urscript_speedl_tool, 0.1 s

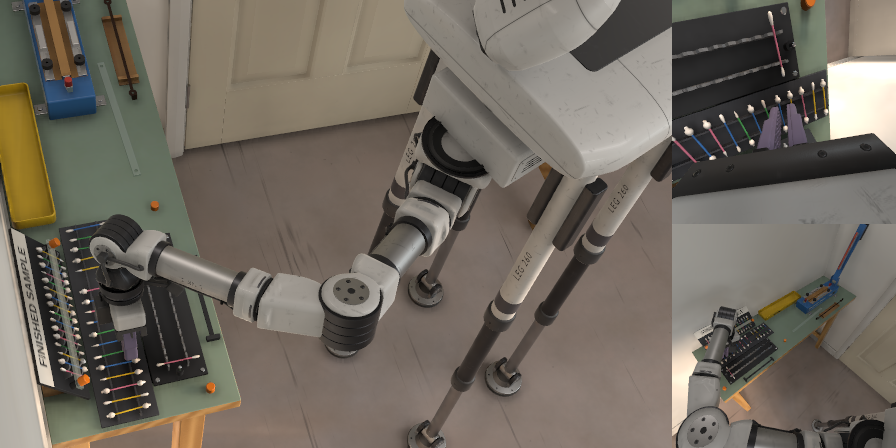R -97 1587 762, 11 94 -32, 29 -34 -90, 10. Camera 2441, 13 83 54, 99 -15 0

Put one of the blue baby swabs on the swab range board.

speedl(in_tool([-0.040, -0.018, 0.028, 0.00, 0.00, 0.00]), a=5)
rq_move(231)
